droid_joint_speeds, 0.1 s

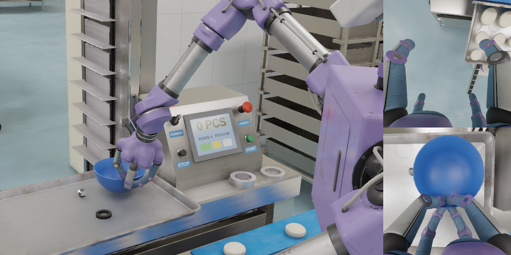R joints -44 142 106 -102 35 48, 581 -509 66, 27 -27 -92, -96 3 -29, 3, tips 0 -12 177, 10 -1 177, -1 11 178, -12 -1 177. L joints 49 0 55 47 -131 138, 736 258 12, 0 0 -100, 0 -100 0, 195, tips 0 110 179, 110 0 179, 0 -110 179, -110 0 179. Camera 302 935 766, 7 -94 -33, -99 -9 5

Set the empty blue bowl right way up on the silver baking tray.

[-0.13, 0.07, -0.02, -0.14, -0.05, 0.18, 1.00, 0.000, 0.000, 0.000, 0.000, 0.000, 0.000, 0.000, 0.000, 0.000, 0.000, 0.000, 0.000, 0.01, 0.00, -0.01, -0.01, 0.01, -0.01, 0.00, 0.000, 0.000, 0.000, 0.000, 0.000, 0.000, 0.000, 0.000, 0.000, 0.000, 0.000, 0.000]
